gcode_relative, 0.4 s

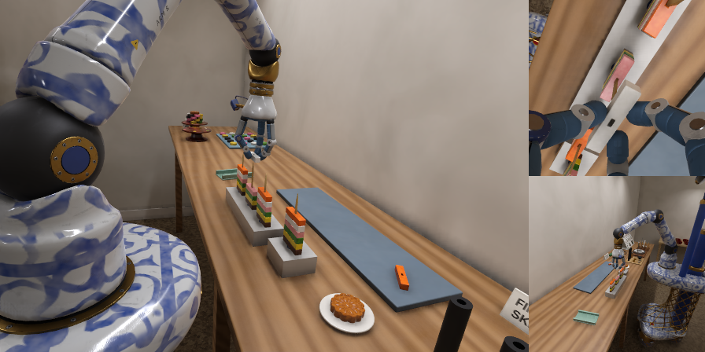R 420 364 184, -3 -1 -100, 100 -1 -3, 18, tips 0 -18 146, 14 9 146, -15 9 145. Base. Camera 167 -382 383, 34 89 -31, 94 -33 7

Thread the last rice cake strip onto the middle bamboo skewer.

G91 G1 X0.7 Y-0.1 Z-20.0 A0.0 B0.0 C0.0 S3.7
